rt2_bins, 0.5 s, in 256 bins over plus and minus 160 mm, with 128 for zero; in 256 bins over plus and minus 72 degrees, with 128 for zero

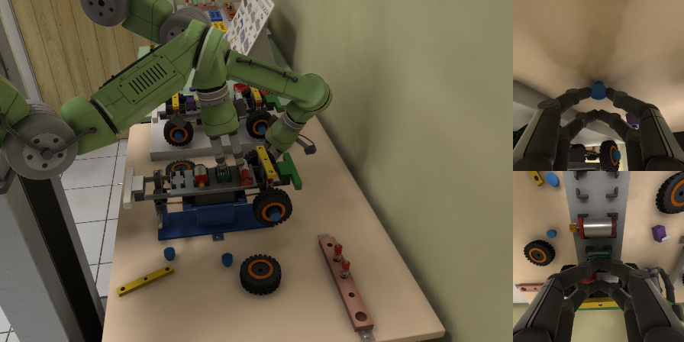R 351 -68 164, 17 0 -99, 0 100 0, 0, tips 19 -4 144, 18 5 144, -18 5 146, -18 -4 146. L 459 123 29, -38 30 -87, -61 -79 -1, 16, tips 19 16 146, 18 -17 146, -18 -5 143, -18 5 143. Base. Camera 281 -809 670, 14 80 -58, 99 -17 0

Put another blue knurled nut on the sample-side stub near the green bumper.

0 128 128 128 128 128 128 255 128 128 128 128 128 128 128 128 128 128 128 128 125 124 151 110 125 121 252 128 128 128 128 128 128 128 128 128 128 128 128 128 128 128
